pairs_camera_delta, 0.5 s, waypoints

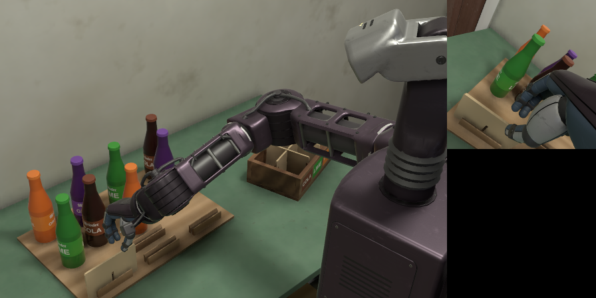R -196 174 1122, -16 82 55, -72 -48 51, 16, tips 13 25 105, 20 54 105, 5 54 105, -8 34 55, -18 33 50. Base. Camera 915, 1 -82 -58

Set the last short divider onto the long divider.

position x=+2 y=-1 z=+0 rotation rx=-0.1 ry=-0.3 rz=+0.1 grip=+1 thumb thumb_x=+0 thumb_y=+0 thumb_z=+0 index index_x=+0 index_y=+0 index_z=+0 middle middle_x=+0 middle_y=+0 middle_z=+0 ring ring_x=+0 ring_y=-1 ring_z=-1 little little_x=+0 little_y=+0 little_z=+0 | base forward=+7 left=+29 turn_left=-1.1
